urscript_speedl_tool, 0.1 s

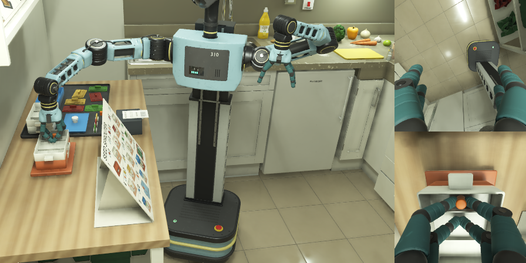R -544 848 1422, -1 100 0, 98 1 18, 8, tips 19 -11 130, 19 13 130, -19 4 130, -19 -6 130. L 342 602 1512, 0 100 0, -96 0 27, 112, tips 19 66 131, 19 -66 131, -19 -66 131, -19 66 131. Base. Camera 927, 2 49 87, 100 -4 0

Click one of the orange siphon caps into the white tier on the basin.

speedl(in_tool([-0.004, 0.003, 0.002, 0.00, 0.00, 0.00]), a=5) # right
rq_move(255) # right
set_thumb([0.000, 0.000, 0.000]) # right
set_index([0.000, 0.000, 0.000]) # right
set_middle([0.000, 0.000, 0.000]) # right
set_ring([0.000, 0.000, 0.000]) # right
speedl(in_tool([0.000, 0.000, 0.000, 0.00, 0.00, 0.00]), a=5) # left
rq_move(0) # left
set_thumb([0.000, 0.000, 0.000]) # left
set_index([0.000, 0.000, 0.000]) # left
set_middle([0.000, 0.000, 0.000]) # left
set_ring([0.000, 0.000, 0.000]) # left
set_base([0.000, 0.000, 0.00])
